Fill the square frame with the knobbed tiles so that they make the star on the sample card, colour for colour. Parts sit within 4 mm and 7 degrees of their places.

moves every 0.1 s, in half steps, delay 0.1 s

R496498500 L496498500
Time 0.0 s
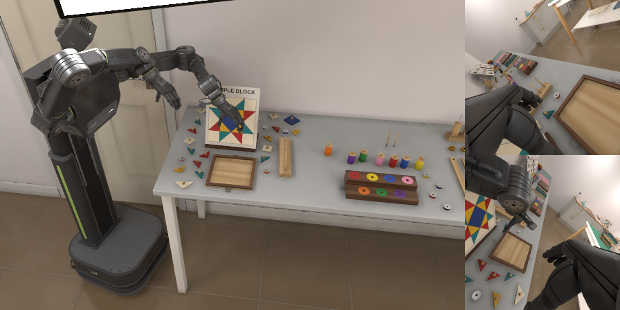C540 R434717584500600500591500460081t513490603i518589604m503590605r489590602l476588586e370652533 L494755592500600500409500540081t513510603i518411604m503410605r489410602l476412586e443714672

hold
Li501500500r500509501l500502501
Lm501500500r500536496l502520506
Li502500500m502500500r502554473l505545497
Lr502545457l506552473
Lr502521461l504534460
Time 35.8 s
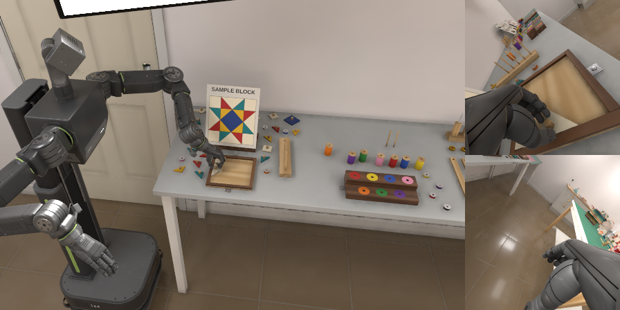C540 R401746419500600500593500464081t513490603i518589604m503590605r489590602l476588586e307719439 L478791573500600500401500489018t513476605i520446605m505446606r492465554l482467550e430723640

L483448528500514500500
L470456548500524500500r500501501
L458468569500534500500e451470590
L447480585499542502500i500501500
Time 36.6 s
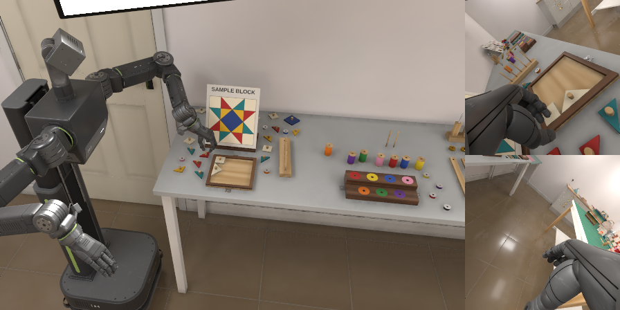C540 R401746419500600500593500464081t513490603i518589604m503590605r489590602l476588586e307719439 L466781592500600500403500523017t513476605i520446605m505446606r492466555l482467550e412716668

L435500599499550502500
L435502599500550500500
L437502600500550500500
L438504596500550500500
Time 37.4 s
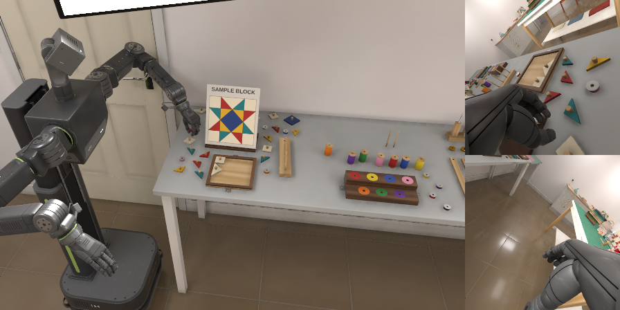C540 R401746419500600500593500464081t513490603i518589604m503590605r489590602l476588586e307719439 L447782622500600500428501569017t513476605i520446605m505446606r492466555l482467550e377717686

L483526528
L492520514499506502500
hold
hold
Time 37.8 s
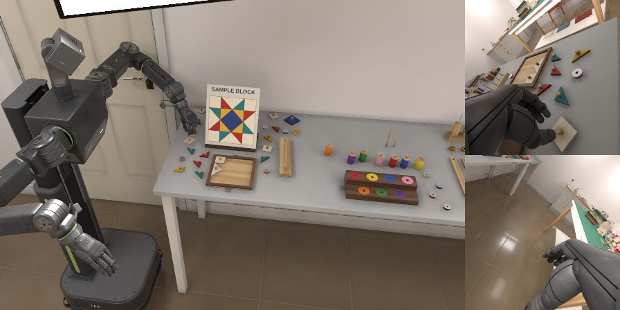C540 R401746419500600500593500464081t513490603i518589604m503590605r489590602l476588586e307719439 L445786627500600499433500575017t513476605i520446605m505446606r492466555l482467550e375717687

L497502501
hold
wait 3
L500510500
L502522501501500498500
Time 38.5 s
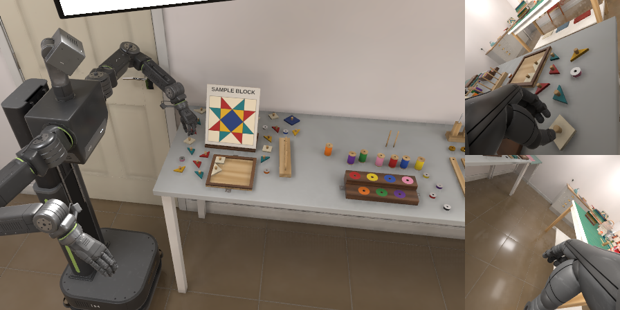C540 R401746419500600500593500464081t513490603i518589604m503590605r489590602l476588586e307719439 L445786627499600499434500575017t513476605i520446605m505446606r492466555l482467550e375717687

L502536501
L500544500
L500540500
L498530499
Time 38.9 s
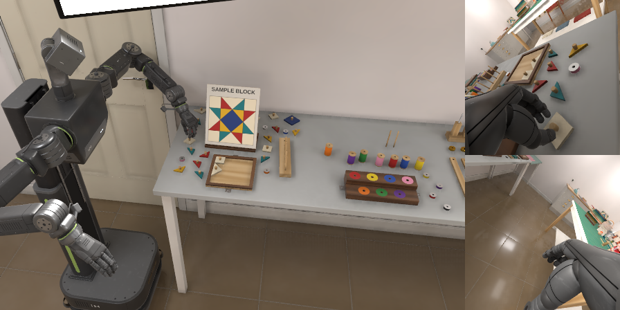C540 R401746419500600500593500464081t513490603i518589604m503590605r489590602l476588586e307719439 L445792627500600500434500575017t513476605i520446605m505446606r492466555l482467550e378717686

L497518501
L497508501
hold
hold
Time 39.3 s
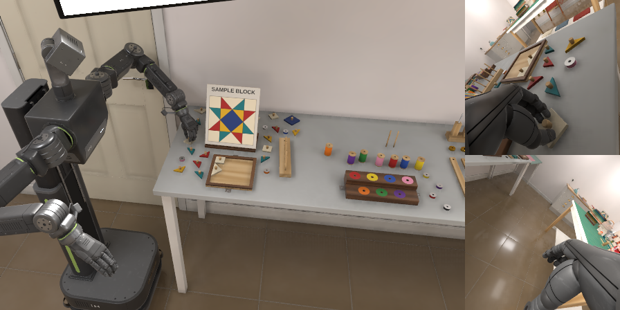C540 R401746419500600500593500464081t513490603i518589604m503590605r489590602l476588586e307719439 L445795627500600500434500575017t513476605i520446605m505446606r492466555l482467550e379718686

Lt500496499i500502500m501504499
Lt500494499i500504500m501506499
Lt500494500i500504500
Li500505500m500505500
Lt500496500i500505500m500504500
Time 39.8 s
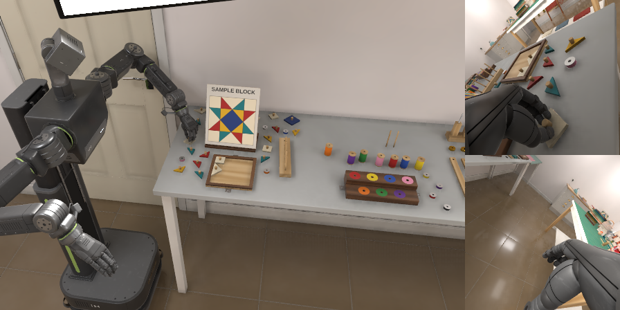C540 R401746419500600500593500464081t513490603i518589604m503590605r489590602l476588586e307719439 L445795627500600500434500575008t513471605i520450605m506451605r492466555l482467550e379718686

Lt500501500i500505500m500499500
Lt500495498i499501499m499501499
Lt501491497i499502498m499503498r500500498l500500498
Lt501493498i499500499m500502499
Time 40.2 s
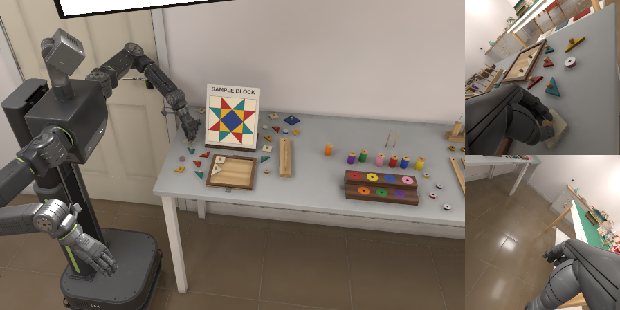C540 R401746419500600500593500464081t513490603i518589604m503590605r489590602l476588586e307719439 L445795627500600500434500575006t512471605i520452605m505451605r492466555l482467550e379718686

L498498499r500500497
L498494499i500502499m500503499l501499498
L498488499t500496499r500499498
L499482502
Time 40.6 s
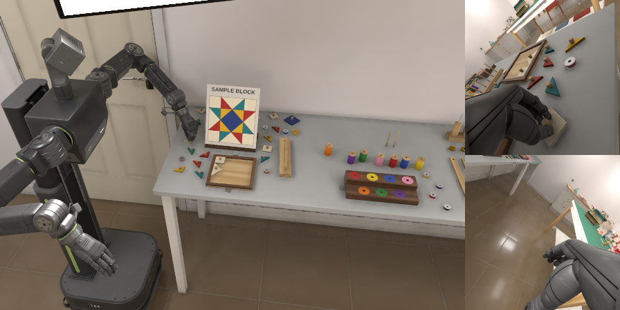C540 R401746419500600500593500464081t513490603i518589604m503590605r489590602l476588586e307719439 L445795626500600500434500575006t513469604i520451605m505451605r492466552l482467547e379718686

L499472502
L501462498
L504448489500498500500
L514438475500496500500
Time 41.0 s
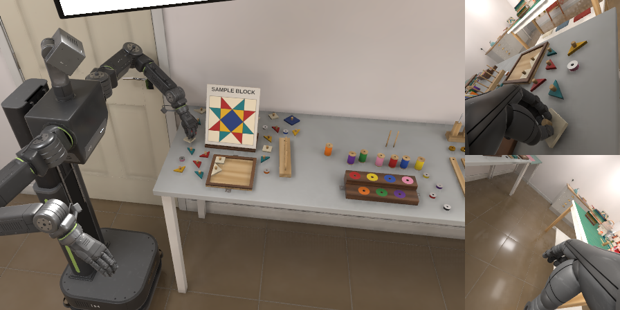C540 R401746419500600500593500464081t513490603i518589604m503590605r489590602l476588586e307719439 L445790626500600500433500575006t513470604i520452605m505452605r492466551l483466546e377717686

L529438453500492500500
L547446430500488500500t500494499i499502500r500500499l500500499
L564460409500484500500e603486468
L577470397501482498500t500494498e625484450
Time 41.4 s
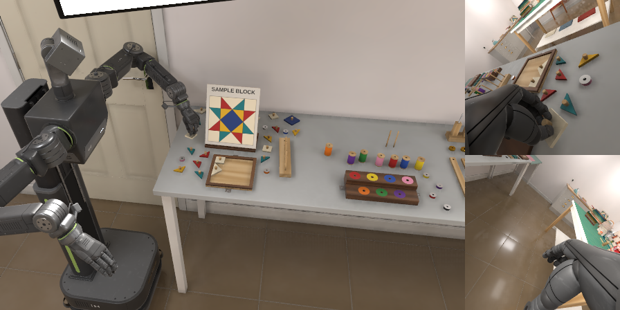C540 R401746419500600500593500464081t513490603i518589604m503590605r489590602l476588586e307719439 L450781619500600500430500571006t513469605i520452605m505452605r492466551l482466546e385716684

L586478390501480498500i499503499r500499499e633482436
L591484390501480498500t500494498m500504499e631484423
L593490388499480497500r500499499l500500499e624488414
L595494389499480497500
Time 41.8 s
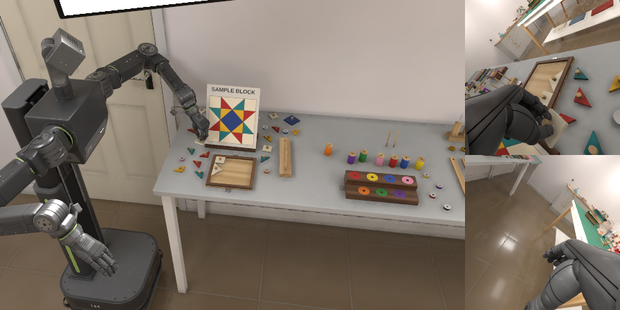C540 R401746419500600500593500464081t513490603i518589604m503590605r489590602l476588586e307719439 L464778601499600501423499564005t513469604i520452605m505452605r492465550l482466545e406713672

L596498392499480497500
L597498390499480497500
L596502392499480497500
L596504392499480497500e582508373
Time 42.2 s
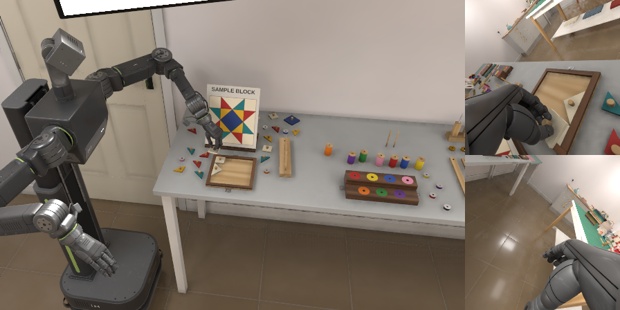C540 R401746419500600500593500464081t513490603i518589604m503590605r489590602l476588586e307719439 L480778583500600500416499555005t513470605i520452605m505452606r492465550l482466545e423714655

L598510393499480497500
L598512394499480497500
L591516400499480497500
L582520412499482497500
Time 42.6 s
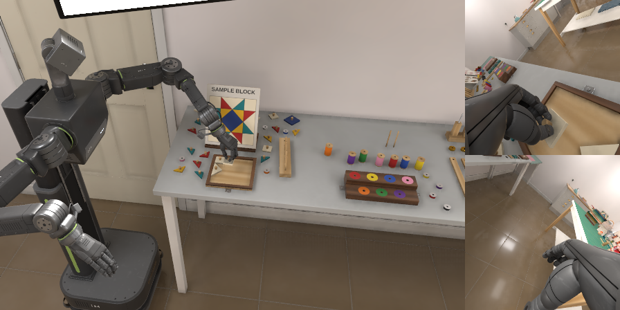C540 R401746419500600500593500464081t513490603i518589604m503590605r489590602l476588586e307719439 L496779566499600500411499545005t513470605i520452605m505452606r492465550l482466545e433716633

L565526429499486497500
L548528448499490497500
L530528469501494496500
L517524485
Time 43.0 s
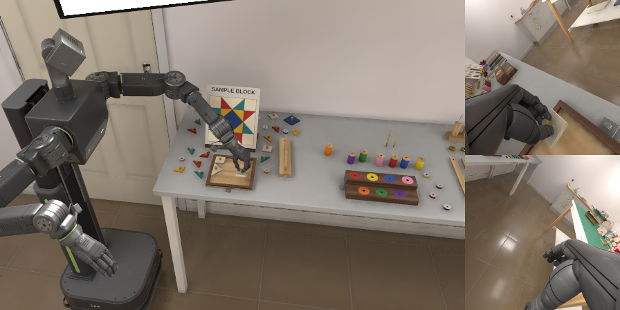C540 R401746419500600500593500464081t513490603i518589604m503590605r489590602l476588586e307719439 L507783554499600500408499538005t513470605i520452605m505452606r492465550l482466545e436721617

L508516497
L502510501
hold
hold
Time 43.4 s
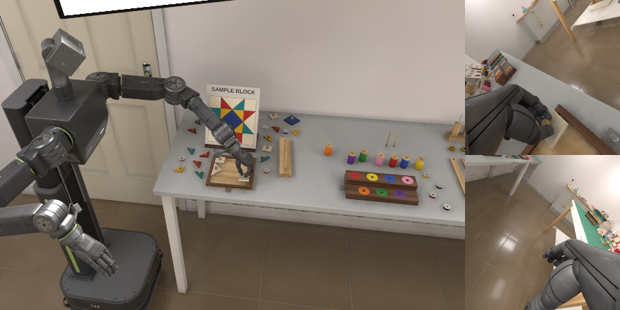C540 R401746419500600500593500464081t513490603i518589604m503590605r489590602l476588586e307719439 L508786553500600501407500537005t513470605i520452605m505452606r492465550l482466545e436723614

hold
hold
L498506506499504502500
L500514506499508502500
L500522506
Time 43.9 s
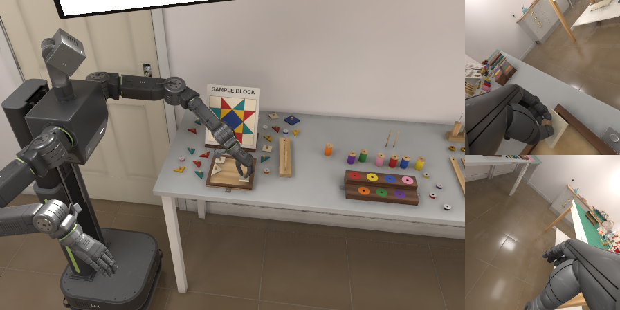C540 R401746419500600500593500464081t513490603i518589604m503590605r489590602l476588586e307719439 L508787553500600501408500538005t513470605i520452605m505452606r492465550l482466545e436723614

L499526504
L497526503
L497524503t499494498m500504497r500500499l500499500e501506487
L499516502e501506487
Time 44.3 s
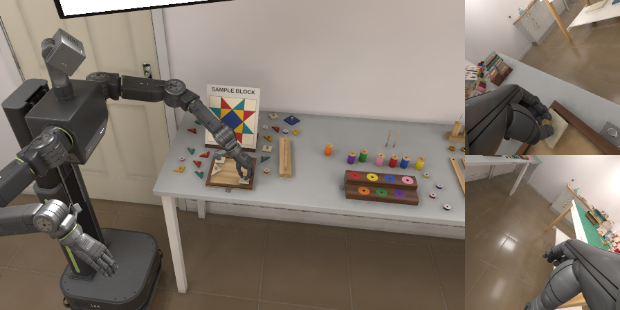C540 R401746419500600500593500464081t513490603i518589604m503590605r489590602l476588586e307719439 L508791553500600501409499541005t513470605i520452605m505452606r492465549l482466545e436726614

L499510502500500500500
L497506501
L498504499
L500502500
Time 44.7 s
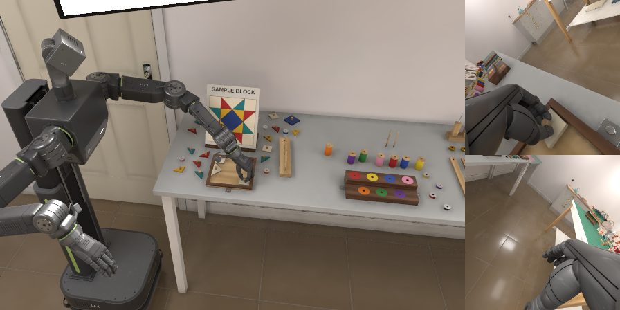C540 R401746419500600500593500464081t513490603i518589604m503590605r489590602l476588586e307719439 L509793553499600501409499541005t512470604i520452605m506452604r492465549l482465545e436726613

L500502500
hold
hold
hold
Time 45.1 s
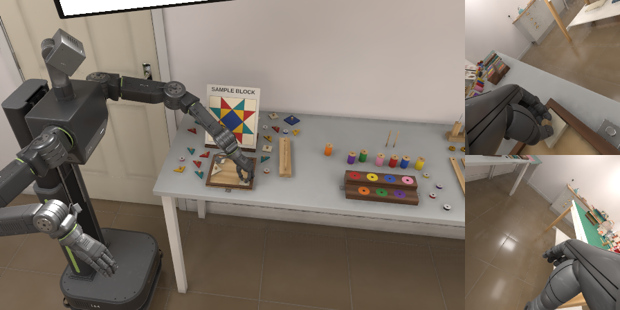C540 R401746419500600500593500464081t513490603i518589604m503590605r489590602l476588586e307719439 L509793553499600501409499541005t512470604i520452605m506452604r492465549l482465545e436727612

Lt500497499i500501500m500502499
Lt500501500i500500501m500501500
Li500499500m500499500
Lt500502500i500498500m500498500
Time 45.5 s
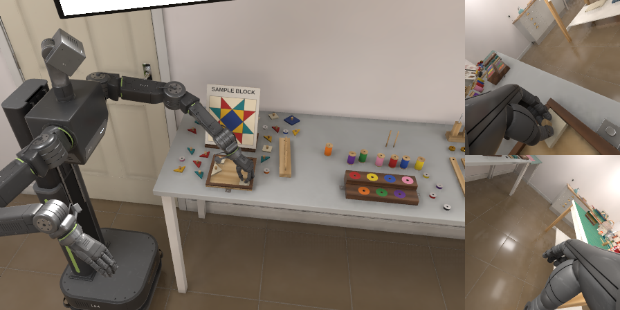C540 R401746419500600500593500464081t513490603i518589604m503590605r489590602l476588586e307719439 L509793553499600501409499541007t512471605i520451606m506452605r492465549l482465545e436727612

Lt500502500i500497499m500497500
Lt500503500i500497500m500497500
Lt500503500i500497500m500497500r500500501l500500501
Lr500502503
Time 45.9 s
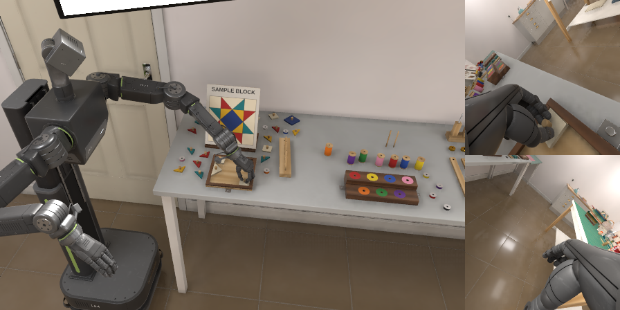C540 R401746419500600500593500464081t513490603i518589604m503590605r489590602l476588586e307719439 L509794553499600501409499541013t512474605i520449605m506448605r492465549l482465545e436727612

Li500498500l501502503
Lt501501500m500499501r500502503
L497494501r500500502l500501503
L497486501r500500502l500500502
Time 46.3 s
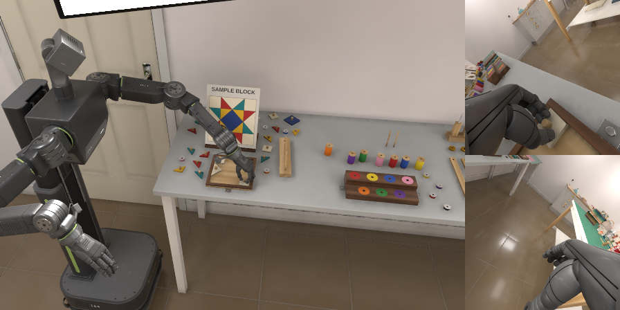C540 R401746419500600500593500464081t513490603i518589604m503590605r489590602l476588586e307719439 L509794553499600501409499541016t512475605i520446605m506447605r492467552l482467547e436727612

L497470503
L496454505r500500502l500500501
L490446513500498500500l500500501
L476446527500496500500
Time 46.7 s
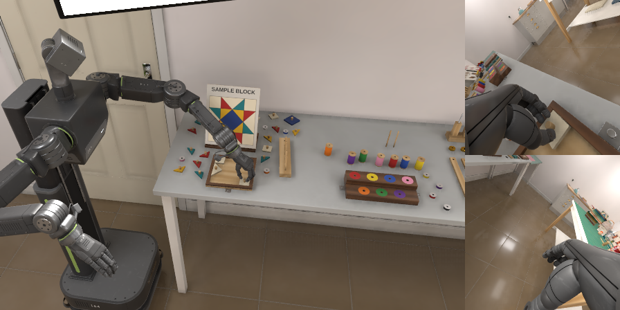C540 R401746419500600500593500464081t513490603i518589604m503590605r489590602l476588586e307719439 L509789553500600501409499541017t513475605i520446605m506446606r492467554l482467549e436723614

L458454546500494500500
L439466568500490500500e487458598
L421478585499488502500
L410486598499484502500
